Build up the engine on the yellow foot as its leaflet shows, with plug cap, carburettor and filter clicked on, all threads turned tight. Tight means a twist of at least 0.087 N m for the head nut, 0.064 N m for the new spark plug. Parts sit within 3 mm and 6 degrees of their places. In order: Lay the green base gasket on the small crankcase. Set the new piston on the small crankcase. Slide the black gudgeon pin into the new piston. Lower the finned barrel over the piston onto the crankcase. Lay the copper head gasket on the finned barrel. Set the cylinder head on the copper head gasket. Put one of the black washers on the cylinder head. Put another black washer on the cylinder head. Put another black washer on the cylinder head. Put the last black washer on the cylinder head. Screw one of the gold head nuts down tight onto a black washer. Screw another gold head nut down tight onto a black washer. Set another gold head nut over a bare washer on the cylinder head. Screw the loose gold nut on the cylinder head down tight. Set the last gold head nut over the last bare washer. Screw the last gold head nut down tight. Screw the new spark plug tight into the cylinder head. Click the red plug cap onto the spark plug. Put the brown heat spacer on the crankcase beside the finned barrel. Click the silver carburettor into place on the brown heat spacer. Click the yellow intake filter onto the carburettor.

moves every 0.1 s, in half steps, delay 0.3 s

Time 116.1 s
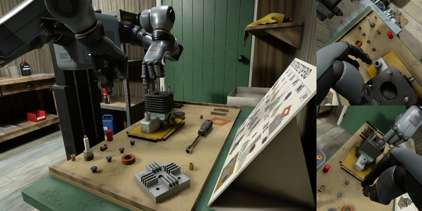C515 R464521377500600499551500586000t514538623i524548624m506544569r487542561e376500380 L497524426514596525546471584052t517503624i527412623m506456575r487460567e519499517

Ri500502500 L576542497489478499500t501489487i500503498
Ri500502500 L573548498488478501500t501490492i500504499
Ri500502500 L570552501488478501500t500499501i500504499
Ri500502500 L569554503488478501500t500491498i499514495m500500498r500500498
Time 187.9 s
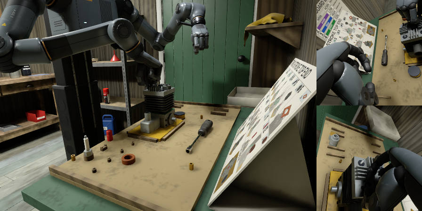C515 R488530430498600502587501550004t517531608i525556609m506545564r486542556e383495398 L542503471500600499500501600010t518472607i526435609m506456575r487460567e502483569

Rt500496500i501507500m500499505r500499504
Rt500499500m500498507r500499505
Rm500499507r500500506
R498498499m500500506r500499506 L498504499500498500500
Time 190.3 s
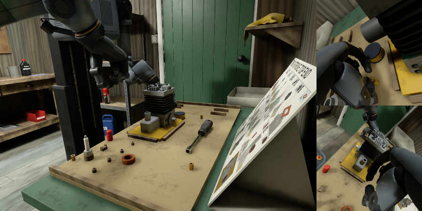C515 R464520377500600500551500586000t517534607i525558609m506544575r487540567e372473383 L505565464500600499402501520008t518471608i525436609m506456575r487460567e448510554

L501522503
L502518501500502500500
L500510500
hold
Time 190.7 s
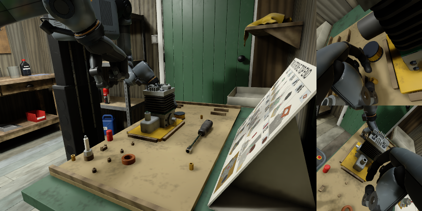C515 R464521377500600500551500586000t517534607i525558609m506544575r487540567e372473383 L504567464500600500403501522008t518471608i525436609m506456575r487460567e448510554

hold
Lt500498500i500503500
Lt500496500i500505500
Li500505500
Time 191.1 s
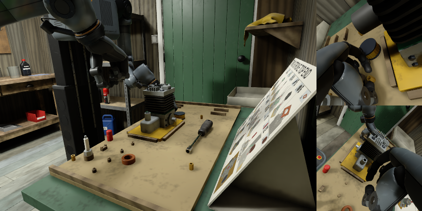C515 R464521377500600500551500586000t517534607i525558609m506544575r487540567e372473383 L505569464500600500403501523008t518471608i525436609m506456575r487460567e449510554

Lt500497500i500505500
Lt500498500i500505500
Lt500497500i500505500
Lt500501499i500501499
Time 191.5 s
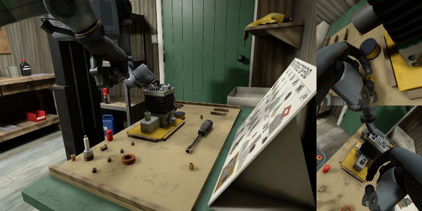C515 R464520377500600500551500586000t517534607i525558609m506544575r487540567e372473383 L505569464500600500403501523003t518468608i525441609m506456575r487460567e449510554

Lt500498498i500502498m500500498r500500499
Lt501495497i500504496m500500497r500500497
Li500505497m500500497
Lt501494498i500506498m500500497r500500497
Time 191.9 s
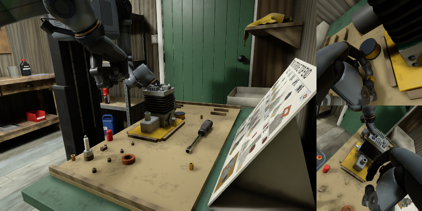C515 R464521377500600500551500586000t517534607i525558609m506544575r487540567e372473383 L505569464500600500403501523000t517467608i525444610m506456575r487460567e449510555

Lm500500497r500500497
Lm500500497r500500497
Li500506497m500500497r500500497
hold
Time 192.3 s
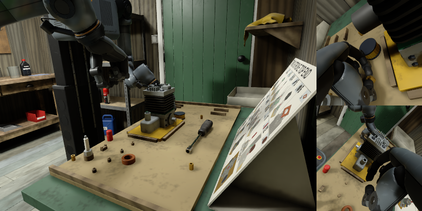C515 R464521377500600500551500586000t517534607i525558609m506544575r487540567e372473383 L505569464500600500403500523000t517466607i525445609m506456571r487460564e449510555

Lm500500497r500499497
L500492500
L503482497m500500497r500499498
L514458489500498500500
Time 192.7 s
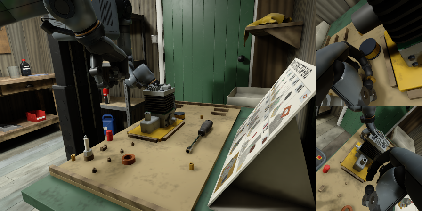C515 R464521377500600500551500586000t517534607i525558609m506544575r487540567e372473383 L505569464500600500403501523000t517466607i525445609m506456567r487459560e449510554

L523432478500496500500e521506479
L534408465499492502500m500499499r500499499e551506466
L537394453500490500500e573504452
L529384445502486501500e579498437
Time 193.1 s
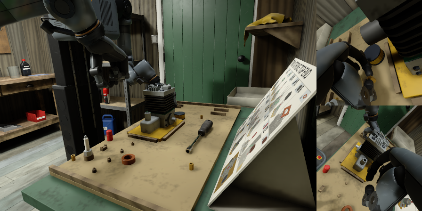C515 R464520377500600500551500586000t517534607i525558609m506544575r487540567e372473383 L507563463501600499402501522000t517466607i525445609m506456564r487458557e449510554

L512386440502484501500e590490429
L491400432500486500500e575486418
L478422428500486500500e540488408
L474452437502488501500
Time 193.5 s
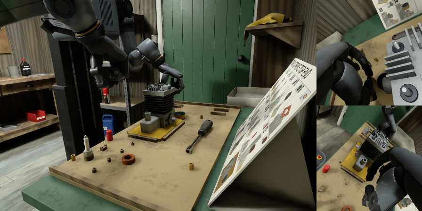C515 R464520377500600500551500586000t517534607i525558609m506544575r487540567e372473383 L513537451500600499401500512000t517466607i525445609m506455563r486457557e467510540

L479476455
L488494477500498500500
hold
L502500501
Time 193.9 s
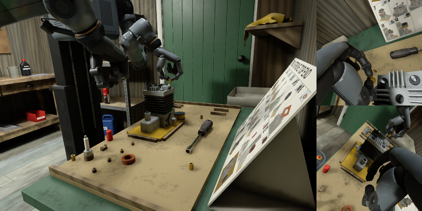C515 R464521377500600500551500586000t517534607i525558609m506544575r487540567e372473383 L508526439500600500400500504000t517466607i525445609m506455563r486457556e472508526

hold
hold
L498502499502500492500
L496504498503500484500
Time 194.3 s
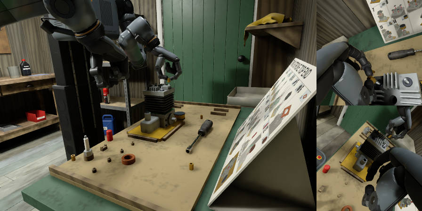C515 R464520377500600500551500586000t517534607i525558609m506544575r487540567e372473383 L508525437500600500400500504000t517466607i525445609m506455563r486457556e471508523

L498506499
L499510502502500496500
L501512503
L500512500
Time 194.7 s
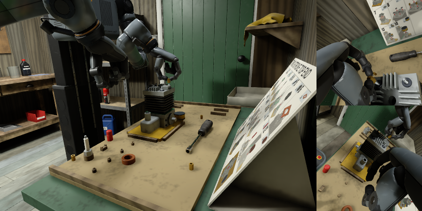C515 R464521377500600500551500586000t517534607i525558609m506544575r487540567e372473383 L508526437507600501400507504000t517466607i525445609m506455563r486457556e472508523

L500512500
L500510500
L500506500
hold
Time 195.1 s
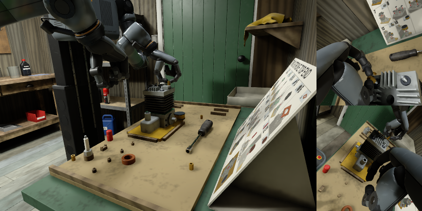C515 R464521377500600500551500586000t517534607i525558609m506544575r487540567e372473383 L508528437507600502400507504000t517466607i525445609m506455563r486457556e472508524

hold
L500502500500524504500t501493497i499507495
L502502501500548509500e531498547
L502502501499560511500i499508495e546492558
L502502501499564511500
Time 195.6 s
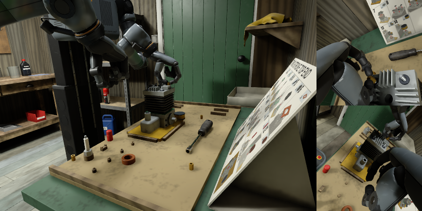C515 R464520377500600500551500586000t517534607i525558609m506544575r487540567e372473383 L508529437507600501400507504000t517466607i525445609m506455563r486457556e471508524

L500502500499584506500e554480569
L501502498501606503500
L499502497500618500500
L498502499499620502500
